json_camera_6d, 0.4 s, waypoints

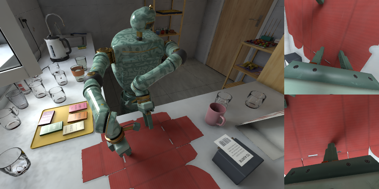R -60 248 579, 28 74 61, 44 46 -77, 0. L 35 154 678, 21 97 8, -29 -2 96, 47. Base. Camera 1369, -1 -79 -61
{"right": {"position": [-0.060, 0.248, 0.579], "rotation": [0.851, -0.486, 0.199, 0.443, 0.460, -0.770], "gripper": 0.000}, "left": {"position": [0.035, 0.154, 0.678], "rotation": [-0.932, 0.229, -0.281, -0.292, -0.015, 0.956], "gripper": 0.047}, "base": [0.000, 0.000, 0.000]}

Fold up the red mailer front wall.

{"right": {"position": [-0.049, 0.241, 0.599], "rotation": [0.877, -0.451, 0.164, 0.391, 0.474, -0.789], "gripper": 0.000}, "left": {"position": [0.054, 0.150, 0.695], "rotation": [-0.950, 0.199, -0.239, -0.249, -0.025, 0.968], "gripper": 0.048}, "base": [0.000, 0.000, -0.001]}
